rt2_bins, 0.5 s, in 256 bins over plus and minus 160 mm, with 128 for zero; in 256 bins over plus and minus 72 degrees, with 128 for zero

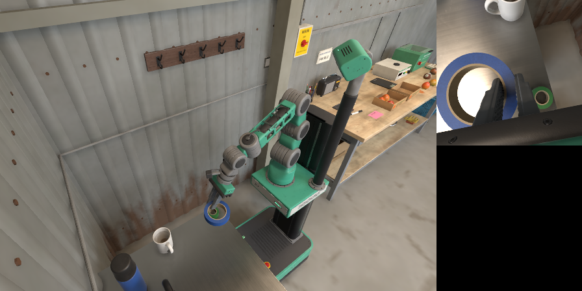R 526 16 211, 39 -8 -92, -4 -100 7, 19. Camera 856 562 1075, -43 -64 -64, -82 57 -1

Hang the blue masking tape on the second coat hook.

0 90 46 195 122 123 106 255
